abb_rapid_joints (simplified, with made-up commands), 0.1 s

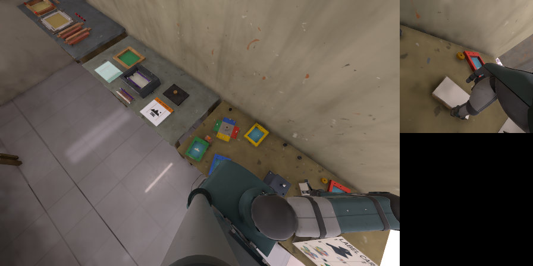R joints 46 84 88 -29 1, 445 -382 852, 1 1 -100, 68 -73 0, 50, tips 15 3 124, 15 91 125, 6 44 74. Torso joints 925. Base. Camera -18 210 1850, 27 24 -93, 66 -75 0
MoveAbsJ [46.4,84.2,87.7,-28.9,1.1], v10, fine, tool0;
g_MoveTo 49.6;
Set_thumb [15.2,2.8,124.5];
Set_index [15.1,91.0,125.4];
Set_middle [6.1,43.8,74.0];
Set_torso [924.8];
Set_base [0.0,0.0,0.0];

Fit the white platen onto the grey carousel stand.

MoveAbsJ [46.3,85.4,86.4,-28.9,1.2], v60, fine, tool0;
g_MoveTo 47.1;
Set_thumb [15.2,5.8,124.5];
Set_index [15.1,88.0,125.4];
Set_middle [6.1,43.8,74.1];
